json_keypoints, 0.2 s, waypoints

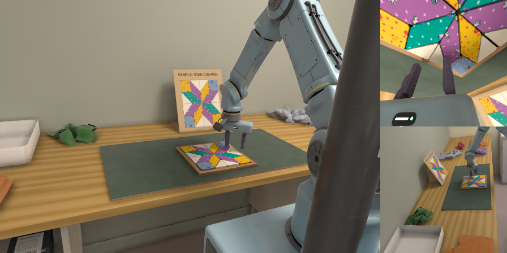R 549 -60 48, 0 0 -100, 71 70 0, 46. Base. Camera -214 424 405, 87 -37 -32, -38 -92 4
{"arm": {"points": [549.3, -60.0, 168.4, 525.7, -83.3, 48.5, 572.8, -37.1, 48.4]}, "base": [0.0, 0.0, 0.000]}

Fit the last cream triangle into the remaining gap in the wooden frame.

{"arm": {"points": [536.8, -60.9, 202.9, 504.1, -93.2, 83.0, 569.6, -29.0, 82.9]}, "base": [0.0, 0.1, 0.000]}
